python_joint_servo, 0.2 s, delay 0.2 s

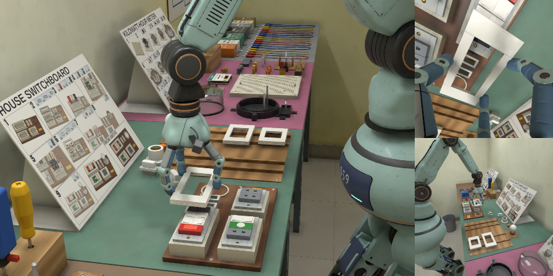R joints -3 28 111 -2 33 31, 446 21 89, 0 -2 -100, 90 -44 1, 87, tips 0 -59 148, 40 24 147, -42 25 147. Torso joints 285. Base. Camera 613 1020 611, -19 -90 -39, -98 22 -3
arm.servo_j([-0.053, 0.496, 1.943, -0.043, 0.574, 0.543])
arm.gripper.move(0.087)
arm.move_thumb(0.000, -0.059, 0.148)
arm.move_index(0.040, 0.024, 0.147)
arm.move_middle(-0.042, 0.025, 0.147)
torso.move(0.285)
base.move(0.000, 0.000, 0.000)

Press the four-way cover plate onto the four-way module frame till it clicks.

arm.servo_j([-0.194, 0.551, 1.843, -0.058, 0.621, 0.696])
arm.gripper.move(0.072)
arm.move_thumb(0.000, -0.049, 0.148)
arm.move_index(0.037, 0.020, 0.147)
arm.move_middle(-0.034, 0.016, 0.146)
